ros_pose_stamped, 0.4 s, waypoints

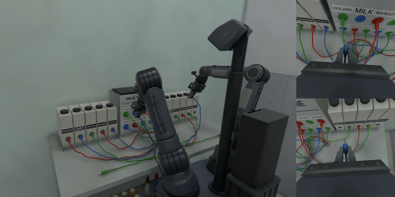R 485 -284 284, 50 1 -86, 2 -100 0, 14. L 533 117 193, 50 0 -86, 0 -100 0, 14. Base. Camera -468 657 632, 82 -50 -27, -52 -86 3
right_pose: {position: {x: 0.4847, y: -0.2836, z: 0.2841}, orientation: {x: -0.965, y: -0.010, z: -0.261, w: 0.003}}
right_gripper: {position: 0.0137}
left_pose: {position: {x: 0.5327, y: 0.1166, z: 0.1930}, orientation: {x: -0.965, y: 0.002, z: -0.261, w: 0.001}}
left_gripper: {position: 0.0138}
base: {forward: 0.0000, left: 0.0000, turn_left: 0.000}

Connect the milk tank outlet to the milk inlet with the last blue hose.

right_pose: {position: {x: 0.4999, y: -0.2571, z: 0.2555}, orientation: {x: -0.966, y: -0.017, z: -0.259, w: 0.005}}
right_gripper: {position: 0.0004}
left_pose: {position: {x: 0.5327, y: 0.1163, z: 0.1932}, orientation: {x: -0.965, y: 0.002, z: -0.261, w: 0.001}}
left_gripper: {position: 0.0000}
